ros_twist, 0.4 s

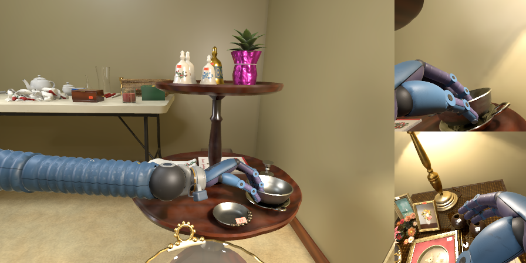R 610 23 257, 11 82 -57, 96 -23 -15, 116, tips 15 -27 139, 23 111 142, 6 111 142, -11 111 137. L 771 691 46, 80 -3 -60, -53 -52 -67, 1, tips 15 -33 144, 23 -50 142, 6 -47 142, -10 -52 137. Camera 596 188 344, 4 97 -25, 100 -3 1

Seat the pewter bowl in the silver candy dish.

right_twist: {linear: {x: 0.000, y: -0.002, z: 0.000}, angular: {x: 0.00, y: 0.00, z: 0.00}}
right_gripper: {position: 0.116}
right_thumb: {thumb_x: 0.000, thumb_y: 0.000, thumb_z: 0.000}
right_index: {index_x: 0.000, index_y: 0.000, index_z: 0.000}
right_middle: {middle_x: 0.000, middle_y: 0.000, middle_z: 0.000}
right_ring: {ring_x: 0.000, ring_y: 0.000, ring_z: 0.000}
left_twist: {linear: {x: 0.002, y: -0.001, z: -0.015}, angular: {x: 0.00, y: 0.00, z: 0.00}}
left_gripper: {position: 0.000}
left_thumb: {thumb_x: 0.000, thumb_y: 0.000, thumb_z: 0.000}
left_index: {index_x: 0.000, index_y: 0.000, index_z: 0.000}
left_middle: {middle_x: 0.000, middle_y: 0.000, middle_z: 0.000}
left_ring: {ring_x: 0.000, ring_y: 0.000, ring_z: 0.000}
